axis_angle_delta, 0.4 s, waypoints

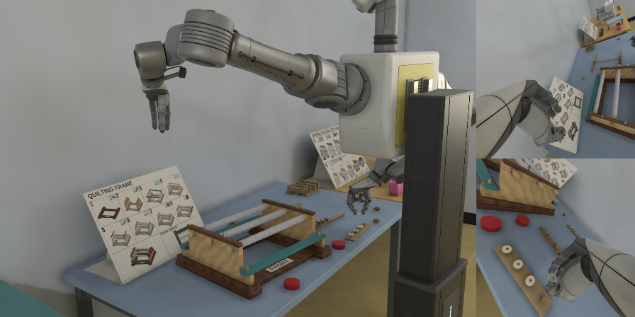R 363 -421 75, 0 -1 -100, 87 49 0, 14, tips 16 34 134, 26 65 136, 6 62 135, -11 44 65. L 534 428 531, 0 0 -100, -76 64 0, 28, tips 15 -28 134, 25 -73 135, 7 -73 135, -11 -73 131. Base. Camera -598 1245 739, 69 -69 -22, -71 -70 -3

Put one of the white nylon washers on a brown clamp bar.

right position: 3.9 7.7 5.2; rotation: 0.83 0.48 0.27 0.4; gripper: 0.0; thumb: 0.0 1.1 -0.3; index: -0.1 -0.6 -0.2; middle: 0.0 -0.5 -0.2; ring: 0.0 0.2 -0.4
left position: 0.1 0.1 0.0; rotation: 0.24 0.22 -0.95 0.5; thumb: 0.0 0.1 0.1; index: 0.0 0.0 0.0; middle: 0.0 0.0 0.0; ring: 0.0 0.0 0.0
base: 0.0 0.1 0.0
